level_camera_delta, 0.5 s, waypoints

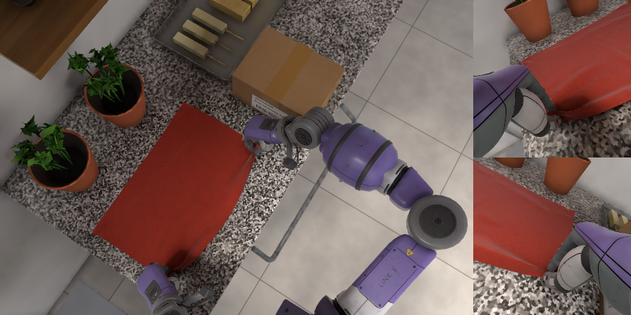R 43 1010 319, -8 98 -15, -84 1 54, 0, tips 16 40 123, 16 55 124, 7 45 63, -10 42 56. L -156 1010 19, 14 98 16, 79 -1 -61, 0, tips 15 -39 123, 17 -54 124, 7 -44 63, -10 -42 56. Camera 1023, 0 96 28, 100 0 0

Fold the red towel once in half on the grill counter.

R495483503499500497500t500508497i501492497m500500499r500500500 L496483503498501497500t501492498i501508498m500500500r500500500
